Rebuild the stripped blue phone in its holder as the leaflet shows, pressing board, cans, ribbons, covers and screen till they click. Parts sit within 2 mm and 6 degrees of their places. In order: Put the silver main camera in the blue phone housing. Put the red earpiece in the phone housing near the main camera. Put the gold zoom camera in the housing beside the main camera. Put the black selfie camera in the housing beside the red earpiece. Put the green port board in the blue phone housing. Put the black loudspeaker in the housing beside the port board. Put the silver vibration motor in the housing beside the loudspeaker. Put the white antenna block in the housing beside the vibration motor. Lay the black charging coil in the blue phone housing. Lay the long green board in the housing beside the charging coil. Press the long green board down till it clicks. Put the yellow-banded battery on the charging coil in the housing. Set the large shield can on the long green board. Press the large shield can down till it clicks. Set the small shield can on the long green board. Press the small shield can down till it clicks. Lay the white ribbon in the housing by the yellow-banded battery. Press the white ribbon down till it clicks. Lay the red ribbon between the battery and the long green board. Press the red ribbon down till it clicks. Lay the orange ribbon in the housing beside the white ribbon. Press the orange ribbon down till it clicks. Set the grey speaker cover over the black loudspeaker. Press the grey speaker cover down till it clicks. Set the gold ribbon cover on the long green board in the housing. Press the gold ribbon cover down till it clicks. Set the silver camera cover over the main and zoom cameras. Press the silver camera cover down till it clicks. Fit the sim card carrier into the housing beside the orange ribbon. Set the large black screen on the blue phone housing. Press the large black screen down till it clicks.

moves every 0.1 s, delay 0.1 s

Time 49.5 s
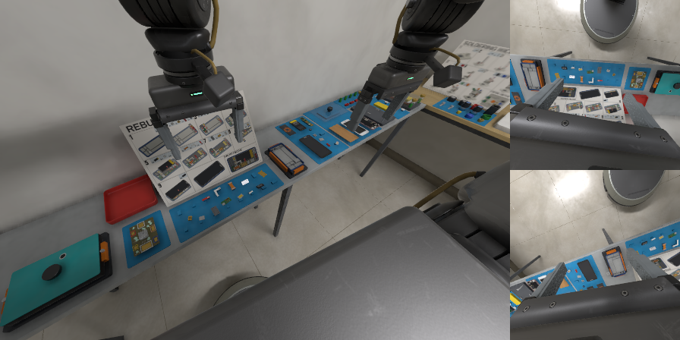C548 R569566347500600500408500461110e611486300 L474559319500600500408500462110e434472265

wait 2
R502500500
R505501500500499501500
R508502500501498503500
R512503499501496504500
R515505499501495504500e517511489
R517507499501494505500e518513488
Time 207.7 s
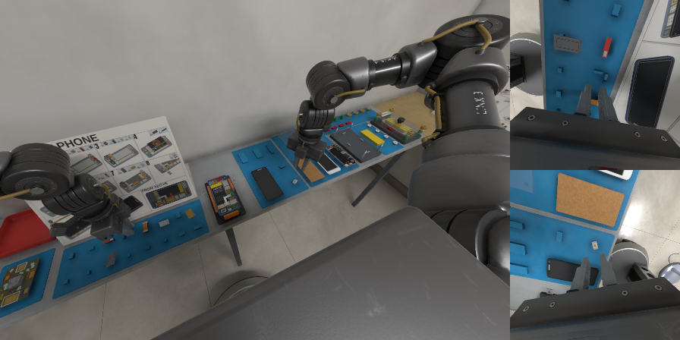C548 R538620357500600500579500439019e594530349 L392638306500600500460500591014e353539266

L472503489
L488501495
hold
hold
hold
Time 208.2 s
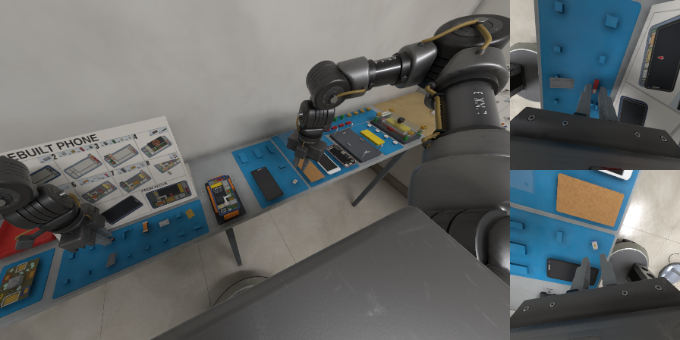C548 R538620357500600500579500439019e594530349 L382639302500600500460500591014e349540260

hold
L500501500
L500502500
L500504500
L500505500
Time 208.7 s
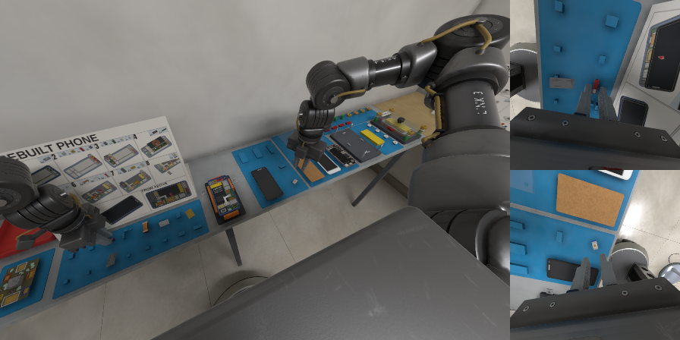C548 R538620357500600500579500439019e594530349 L382639302500600500460500591014e349541260

L500504500
L500503500
hold
hold
hold
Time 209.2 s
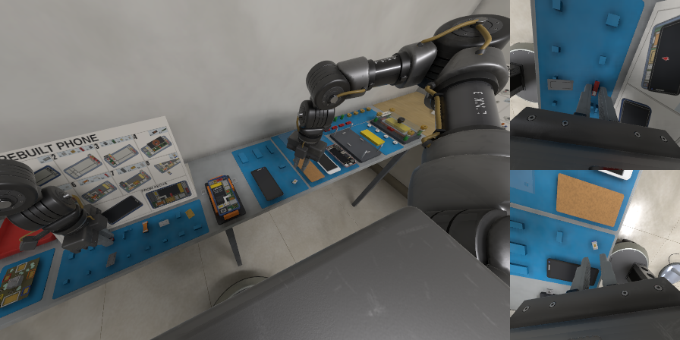C548 R538620357500600500579500439019e594530349 L382641302500600500460500591014e350541260

L500500500500500500494
hold
hold
L500500500500500500497
hold
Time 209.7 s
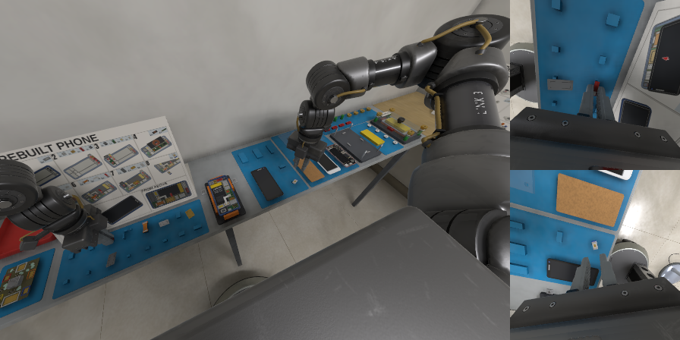C548 R538620357500600500579500439019e594530349 L382641302500600500460500591007e350541260

hold
L500494500
L502488501
L510483505
L520483509
L535488517e519488530
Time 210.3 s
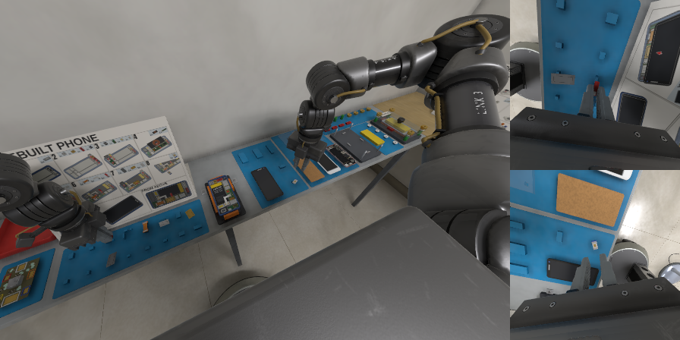C548 R538620357500600500579500439019e594530350 L386635304500600500459500591007e351538262

L547494523
L556498528
L559500529
L561500529500499500500e546501550
L561500528e549499546
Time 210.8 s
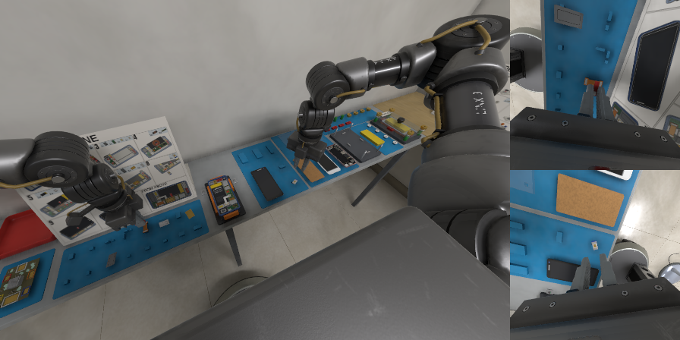C548 R538620357500600500579500439019e594530349 L412634316500600500459500591007e368537284

L561500529
L561500529
L560500529
L560500529
L560500529e558503527
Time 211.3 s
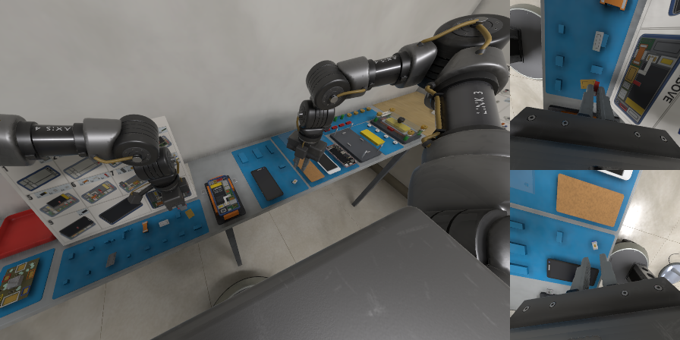C548 R538620357500600500579500439019e594530349 L441634330499600500459500591007e394538302

L561500529
L557499528
L550500524
L537499518
L524500511
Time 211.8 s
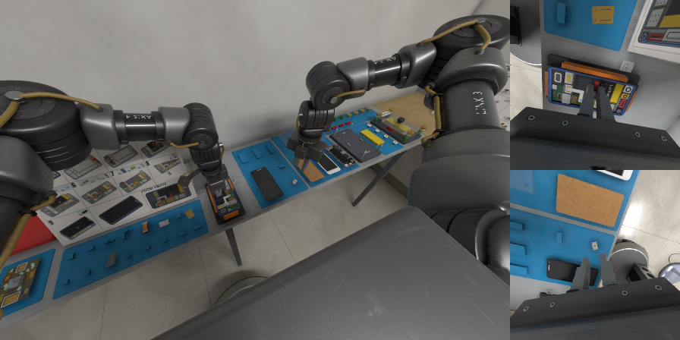C549 R538620357500600500579500439019e593530349 L467634342499600500459500591007e421541310

L510500506
L503500502
hold
hold
hold
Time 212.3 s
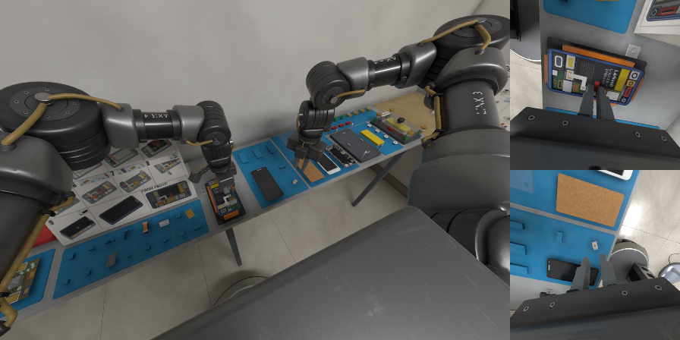C548 R538620357500600500579500439019e594530349 L470634343500600500459500591007e424541311

L500501500
L500502500
L500504500
L500504499
L500504499
L500503500
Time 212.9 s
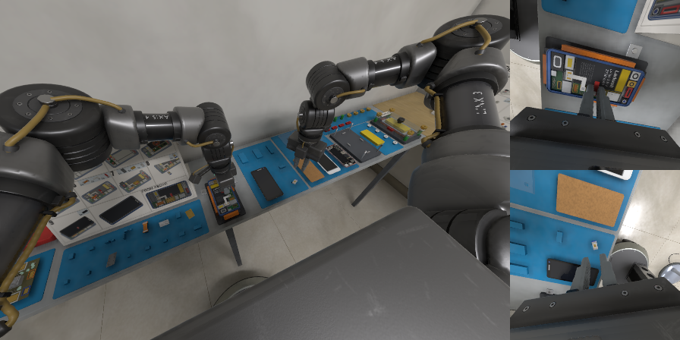C548 R538620357500600500579500439019e594530349 L470636343500600500459500591007e424543311

hold
hold
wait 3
L500500500500500500505
hold
hold
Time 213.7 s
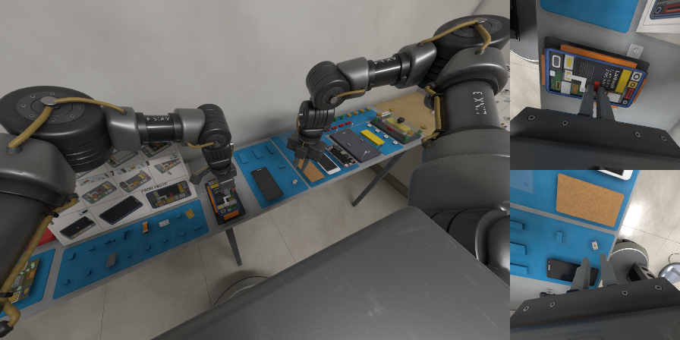C548 R538620357500600500579500439019e594530349 L470636343500600500459500591012e424543311

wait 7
L500497500
L500495500500500500488
hold
L501499499
L501502499
